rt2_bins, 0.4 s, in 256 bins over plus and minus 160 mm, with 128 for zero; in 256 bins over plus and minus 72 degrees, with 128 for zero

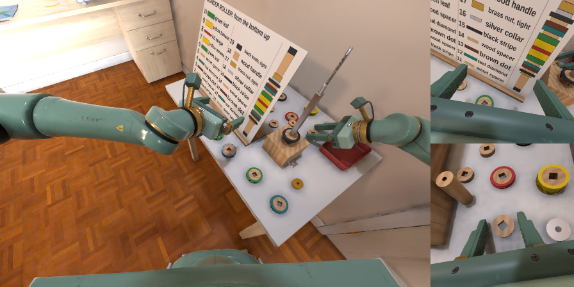R 540 -368 716, 52 47 -71, 67 -74 0, 48. L 538 -38 843, 66 -58 -47, -66 -75 -1, 110. Base. Camera 217 -3 1183, 53 -2 -85, -5 -100 0

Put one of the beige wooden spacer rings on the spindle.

0 128 128 128 128 128 128 225 128 128 128 128 128 128 0 128 128 128
